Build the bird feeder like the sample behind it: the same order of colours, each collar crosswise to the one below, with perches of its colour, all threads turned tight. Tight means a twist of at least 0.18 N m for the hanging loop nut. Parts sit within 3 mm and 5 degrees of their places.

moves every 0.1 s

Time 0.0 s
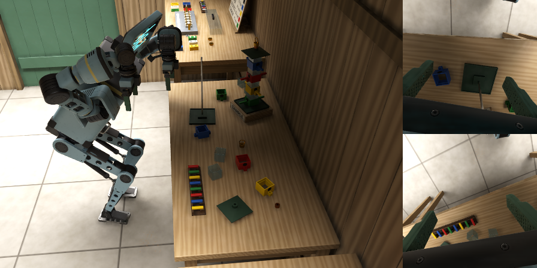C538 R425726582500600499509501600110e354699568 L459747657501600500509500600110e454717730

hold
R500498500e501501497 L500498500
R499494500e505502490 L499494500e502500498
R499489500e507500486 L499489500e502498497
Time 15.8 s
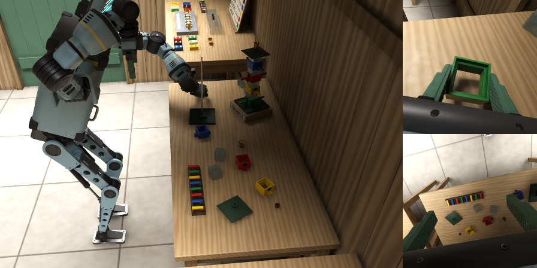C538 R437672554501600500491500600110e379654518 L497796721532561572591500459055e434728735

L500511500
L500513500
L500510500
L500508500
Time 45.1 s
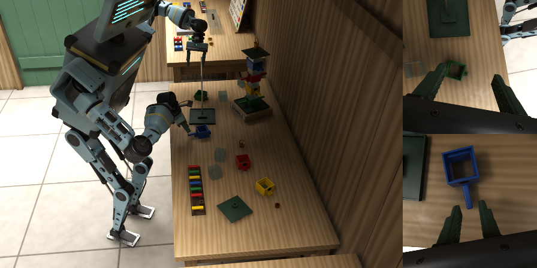C538 R478793626542589514532500405027e431759547 L487758722490590458403500525072e426691781

R483465468500493501500 L487500528500475500500
R484466463499491500500e489477460 L489500523500480500500
R483467462499490500500e485474458 L492500516500486500500
R484467461500490501500e481474459 L497500508500492500500
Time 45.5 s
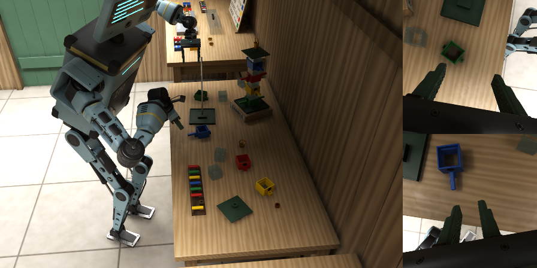C538 R470778611540590519543499410027e426750530 L482758732503590456400501494072e411683779

R484467461500490501500e476474460
R483467460500490500500e472472461 L500500500
R483468460500490500500e467471462
R482471459500490501500
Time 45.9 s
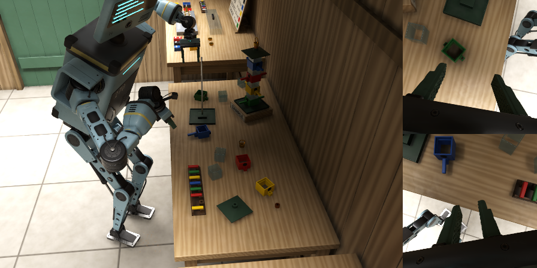C538 R463764593537590525556500417027e413738513 L482758732504590456400500491072e410682779

R482474457500490500500
R481480455500490500500
R480484453500490501500
R479488452500489501500
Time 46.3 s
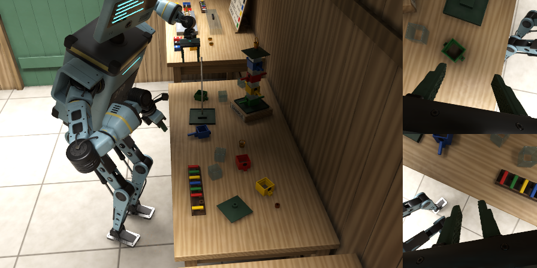C538 R454754574532590530568500427027e389726500 L482758732504590457400501492072e410682779

R480493452501489500500
R480499452501490500500
R479503451500490500500
R479506451500490500500
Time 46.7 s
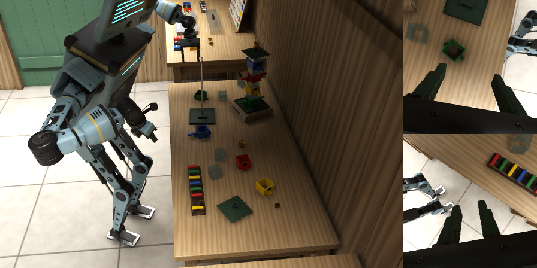C538 R445753552527590535579500439027e362713498 L482758732504590457400501492072e410682779

R480508451500490500500
R481509451500490500500
R481509453499490500500
R484507463499492500500
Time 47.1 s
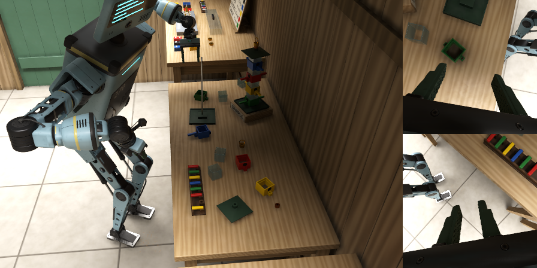C538 R436757530522590538587500451027e347701502 L482758732504590457400501492072e410682779

R489505475500495500500e492497503
R495503487500497500500
hold
hold
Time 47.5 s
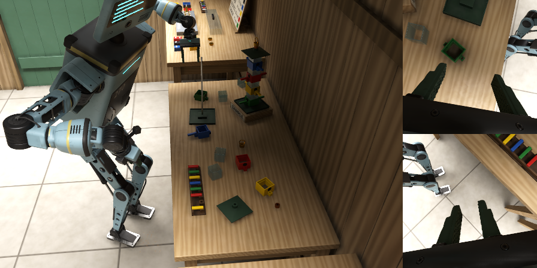C538 R433758523520590539589500455027e345700503 L482758732504590457400501492072e411682779

hold
hold
B500498500
B500495500
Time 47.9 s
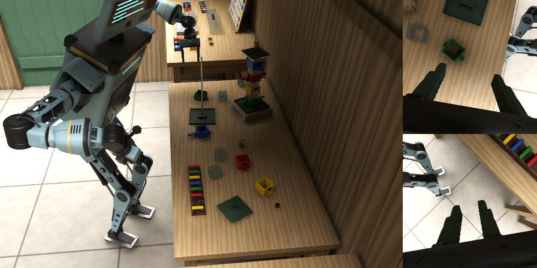C538 R433758523520590539589500455027e345701502 L482758732504590457400501492072e410682779

B501491500
B502488500
B502485500
B502481500
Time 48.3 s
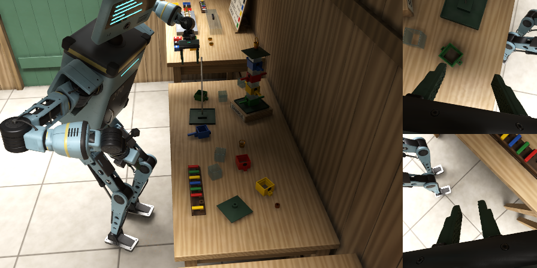C538 R432758518520590539589500455027e344701497 L481758727504590457400501492072e409682774

R499500500 B503478500
B503476500
B503473499
B503470499
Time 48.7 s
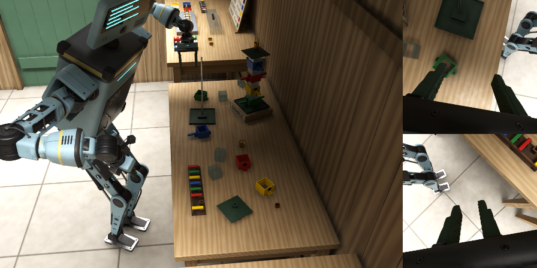C538 R429758508520590539589500455027e341700487 L479758717504590457400501492072e407682763

B504468500
B504467500
B505466500
B505464500
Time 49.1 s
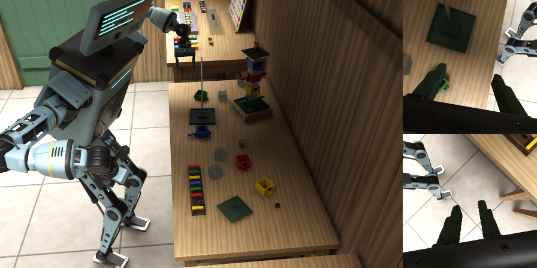C538 R426758493520590539589500455027e338700472 L476758702504590457400501492072e404682749

B504463499
B504462499
B505462500
B505462500
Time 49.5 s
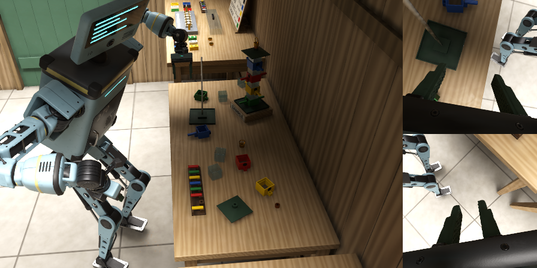C538 R422758477520590539589500455027e334700456 L472758685504590457400501492072e401682732

B505462499
B504463499
B504464500
B504465500
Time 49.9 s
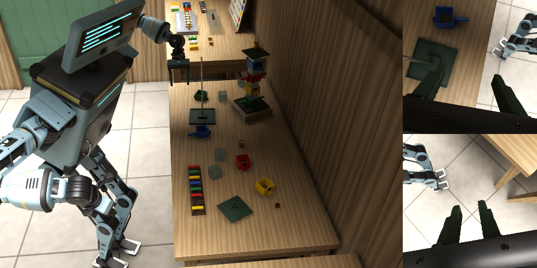C538 R418758460520590539589500455027e330700440 L468758669504590457400501492072e397682716

B504467500
B504469500
B504471500
B503473499
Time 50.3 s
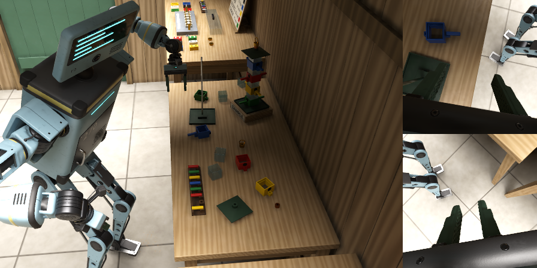C538 R415758447520590539589500455027e327700426 L465758655504590457400501492072e394682702

B503476499
B503479500
B502482500
B502485500
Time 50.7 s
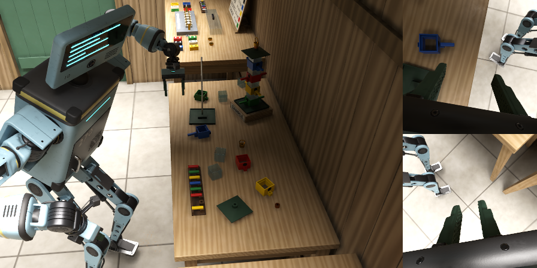C538 R413758437520590539589500455027e325700417 L464758645504590457400501492072e392682693

B501489500
B501492500
hold
hold
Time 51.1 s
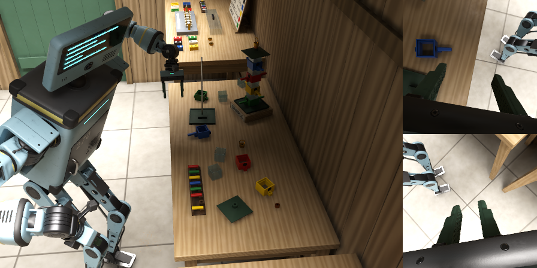C538 R412758433520590539589500455027e324700413 L463758642504590457400501492072e392682689

hold
hold
hold
hold
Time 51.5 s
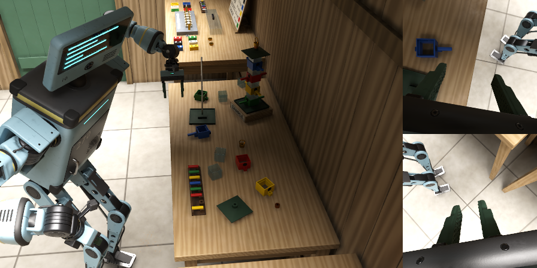C538 R412758434520590539589500455027e324700413 L463758642504590457400501492072e392682689

L502502491500504500460
L505506480500509501460
L508509467500514501460
L511511458501518500500
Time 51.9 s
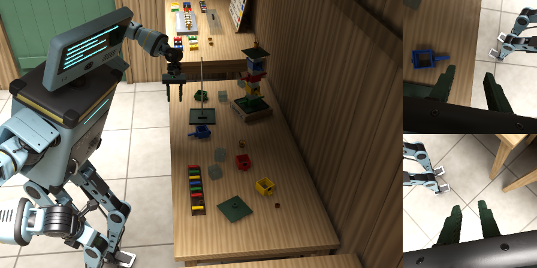C538 R412758434520590539589500455027e324700413 L465760634498590457400500505038e400686690

L512512454501520500500
L512513453500520500500
L513513453500520500500
L513512453500520499500
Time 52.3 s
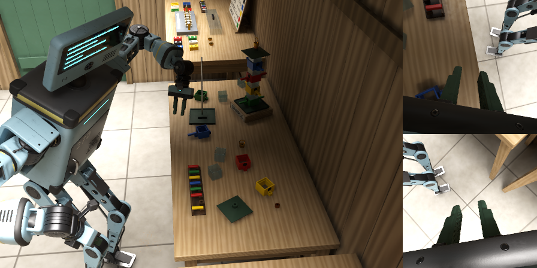C538 R412758434520590539589500455027e324700413 L470766613484590460406500535027e424702688

L513513454500520499500
L512513454500520500500
L513512453500520500500e549540462
L513512453500521499500e546533457
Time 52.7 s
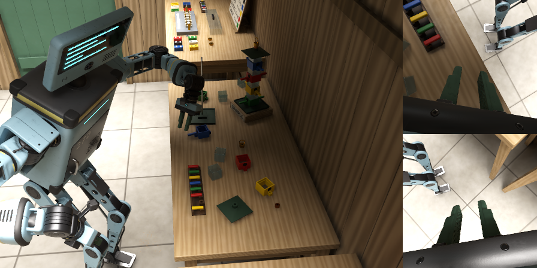C538 R412758434520590539589500455027e324700413 L475771592473590467422500562027e447722675

L513512453500521499500e542529452
L512513454500520500500e538525449
L513512454500520499500
L513513454500521499500
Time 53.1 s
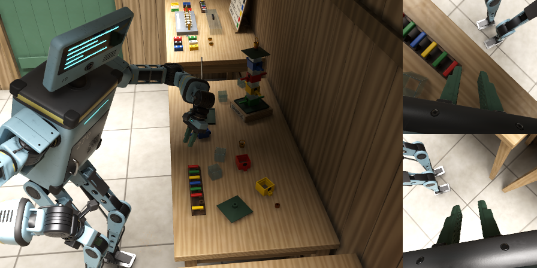C538 R412758434520590539589500455027e324701413 L481777572465591477446500584027e464733652

L514512453500520499500
L513513454500520499500
L513513455500520499500
L513514458500519499500
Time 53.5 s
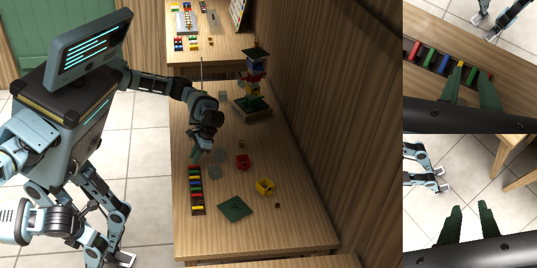C538 R412758434520590539589500455027e324701413 L487782551460591490474500597027e473737626

L510517467500514499500
L506521479500509500500
L504523489499505500500
L502522496
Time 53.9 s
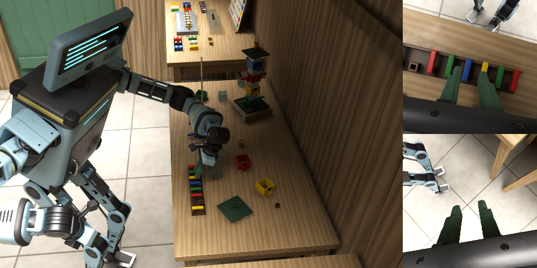C538 R412758433520590539589500455027e324701413 L490791541459591496491500600027e474739610

L500513499500500499500
hold
L500500500
hold
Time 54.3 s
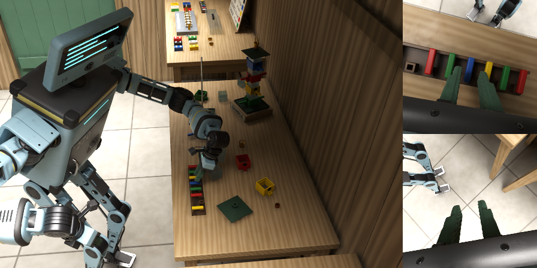C538 R412758434520590539589500455027e324701413 L490794541460591496491500600027e473740609

hold
hold
L498507500500501500500
L497513500500502500500
L496517500
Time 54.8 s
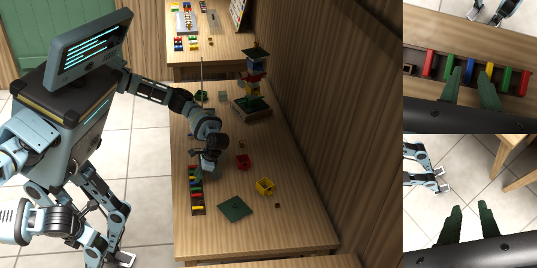C538 R412758434520590539589500455027e324701413 L489797541459591497492500600027e473741609

L495516500
L496512499
L498507499500500500473
L499503500
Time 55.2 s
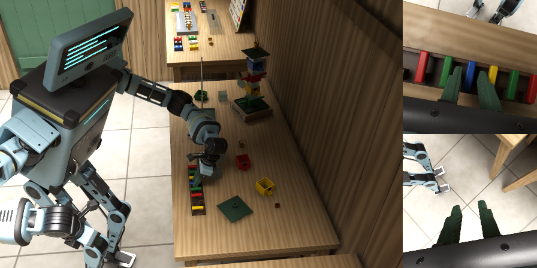C538 R412758434520590539589500455027e324701413 L488803540459591497493500600018e472744609

hold
hold
L500498500
L500490500
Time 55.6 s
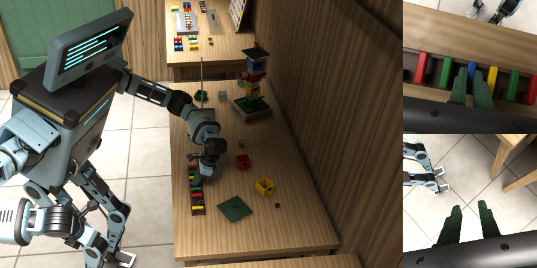C538 R412758434520590539589500455027e324701413 L488802541459591497493500600011e472744609

L500481500
L500474501500499500500
L500473504500497500500
L499480511500491500500
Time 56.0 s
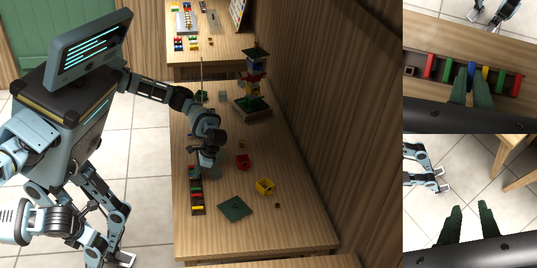C538 R412758433520590539589500455027e324701413 L488791542460592495489500599011e473740612

L498489518500483501500
L497495526500475501500
L497497532500470500500
L496499535500468500500
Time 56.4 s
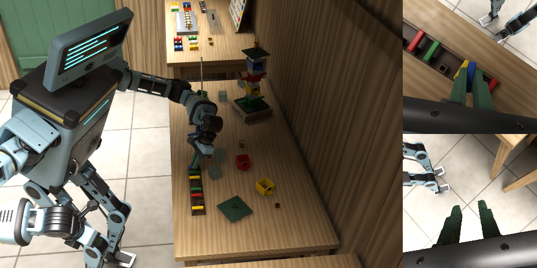C538 R412758434520590539589500455027e324701413 L486789554465592480451500587011e470741630

L496499535500467500500
L497499535500467501500
L498499536500467501500
L498499537500467500500
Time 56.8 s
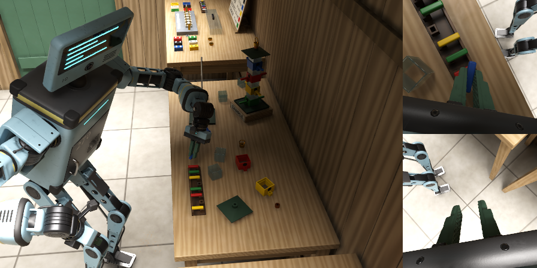C538 R412758434520590539589500455027e324701413 L485789570479591465415500552011e460739654

L498498537500467500500
L498498536500467500500
L499499537500467500500
L499499538500467501500
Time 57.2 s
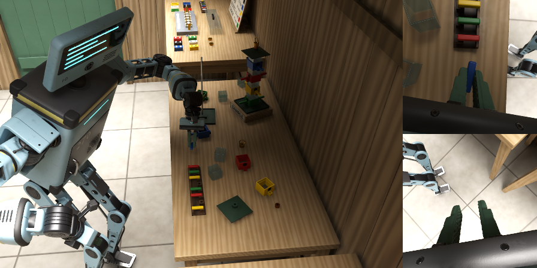C538 R412758434520590539589500455027e324701413 L485788586499591459400501504011e447730672

L498499538500467501500
L499499538500467500500
L500499538500467500500
L502499537500467500500
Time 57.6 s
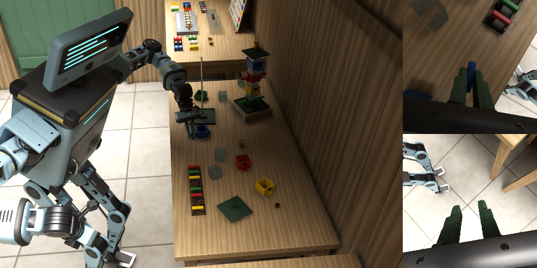C538 R412758434520590539589500455027e324701413 L485787603519591463411500455011e434716684

L505499535501467500500
L511499532501467501500
L515499529500467500500
L519500527500467500500
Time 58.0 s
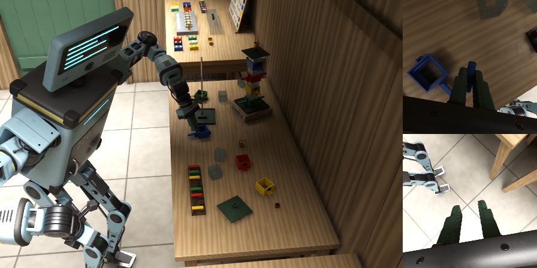C538 R412758434520590539589500455027e324701413 L490787617534591477443500418011e429707687

L523500525500466500500
L528500522500466500500
L531500519500467500500
L534500517500467500500
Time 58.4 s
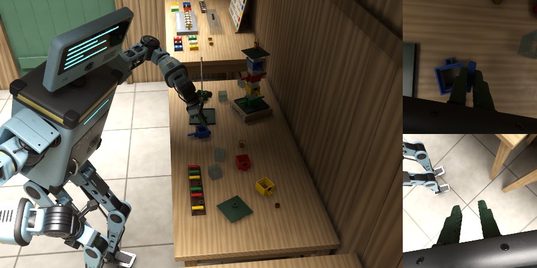C538 R412758434520590539589500455027e324701413 L503787626540591496491500400011e432712685

L534500515500468500500e521523487
L528503512500473500500e519520487
L521506508501480499500
L511514505501488500500
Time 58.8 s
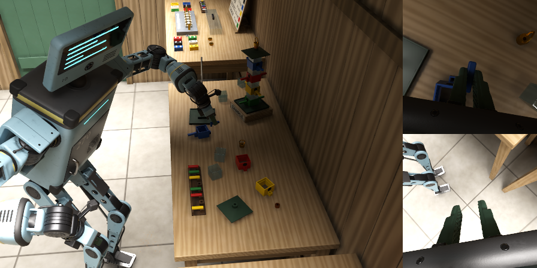C538 R412758434520590539589500455027e324701413 L514789631539591512527500404011e440721680

L506516503500495500500
L502511501
hold
hold
hold
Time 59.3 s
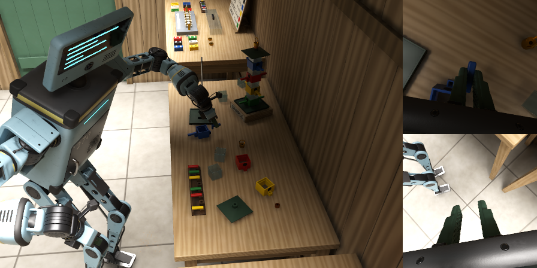C538 R412758434520590539589500455027e324701413 L515793631539591512530500405011e441724678

L494505508500501500500
L489510515
L489513514500501500500
L493515510500501500500
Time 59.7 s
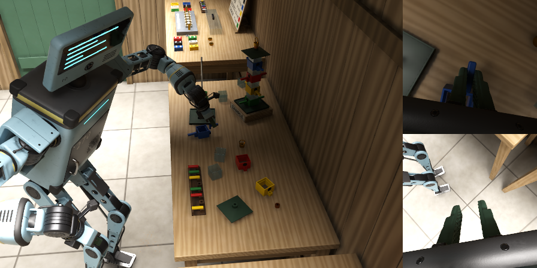C538 R412758434520590539589500455027e324701413 L511797636539591512529500404011e438722681

L497513505
L499510502
L500508500
L500508500
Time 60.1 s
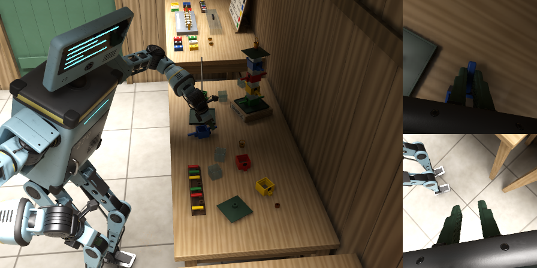C538 R412758434520590539589500455027e324701413 L510802637539591512528500404011e437723681

L500509500
L500510500
L500507500
hold
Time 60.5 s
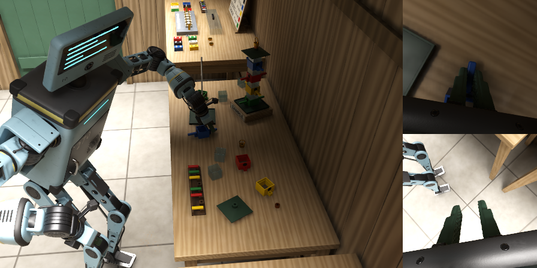C538 R412758434520590539589500455027e324700413 L511805637539591512528500404011e438724680

hold
L500502500500500500516
hold
hold
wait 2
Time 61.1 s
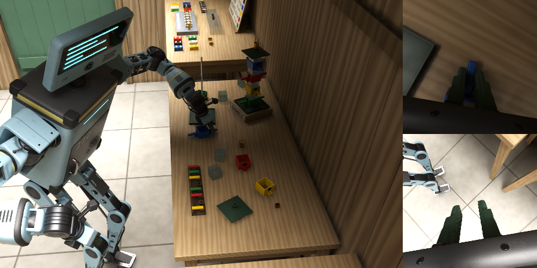C538 R412758434520590539589500455027e324701413 L510805637539591512528501404022e438724680

L500501500
hold
hold
L498496499
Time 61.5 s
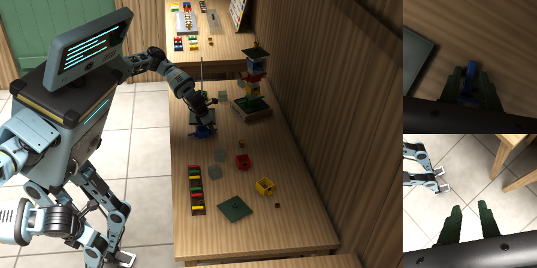C538 R412758434520590539589500455027e324701413 L510805637539591512528500404027e438724680

L496488499
L493480496
L488474491499501501500
L486476484499501502500
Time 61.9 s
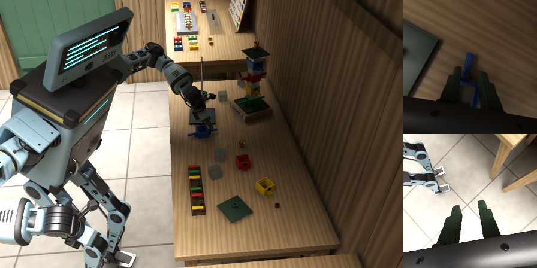C538 R412758434520590539589500455027e324701413 L506796634539592511527500404027e436720682

L487483474499502504500
L489490464499503506500
L489493456498503507500
L488496451498504508500e523522479
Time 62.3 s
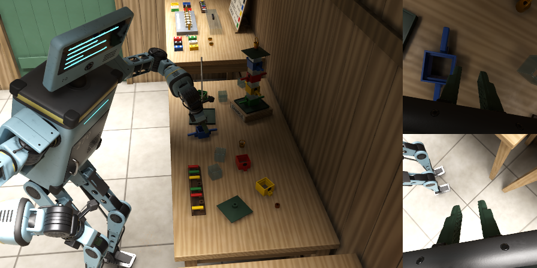C538 R412758434520590539589500455027e324701413 L501791617531595507523500403027e441725678

L488496449498504508500
L489496449498504508500
L488497450498504508500
L488496450499504507500
